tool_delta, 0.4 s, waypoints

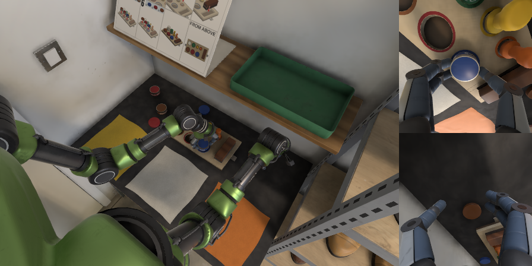R 312 920 437, 0 100 0, -85 0 -53, 73, tips 0 -46 145, 12 45 146, -12 44 146. L 31 947 527, 1 100 1, 99 -1 16, 44, tips 0 31 145, 12 -32 146, -12 -30 146. Base. Camera 991, 1 85 52, 100 -1 0

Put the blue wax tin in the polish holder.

R500500500500500500501t500500500i500500500m500500500 L500500510500500500485t500490498i500510498m500508498 B500500500
